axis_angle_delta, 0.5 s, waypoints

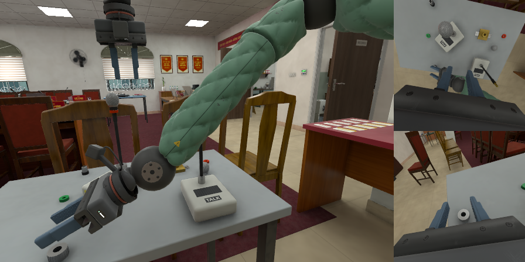R 561 426 67, 0 91 -42, 100 0 0, 50. L 739 278 344, 0 0 -100, 0 -100 0, 34. Camera 205 247 316, 93 -27 -25, -28 -96 -3

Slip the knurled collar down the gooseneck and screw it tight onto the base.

right position: 0.1 0.1 -5.1; rotation: -0.16 0.14 -0.98 0.5; gripper: 4.7
left position: 0.0 0.0 0.0
